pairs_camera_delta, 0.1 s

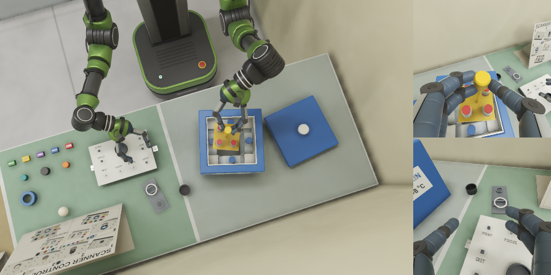R -259 55 1204, 49 73 48, -79 60 -9, 69, tips 0 -44 146, 12 43 147, -12 42 147. L 68 -31 988, -15 88 45, -98 -18 2, 14, tips 0 16 145, 12 -17 147, -12 -13 146. Base. Camera 1350, 1 -15 -99

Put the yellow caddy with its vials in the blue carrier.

R: position x=+0 y=+0 z=+0 grip=+1 thumb thumb_x=+0 thumb_y=+0 thumb_z=+0 index index_x=+0 index_y=+0 index_z=+0 middle middle_x=+0 middle_y=+0 middle_z=+0 | L: position x=+27 y=+11 z=+12 rotation rx=-0.3 ry=-0.3 rz=-1.9 grip=-14 thumb thumb_x=+0 thumb_y=-22 thumb_z=-10 index index_x=+0 index_y=+22 index_z=-9 middle middle_x=+0 middle_y=+14 middle_z=-6 | base forward=+0 left=+0 turn_left=+0.0
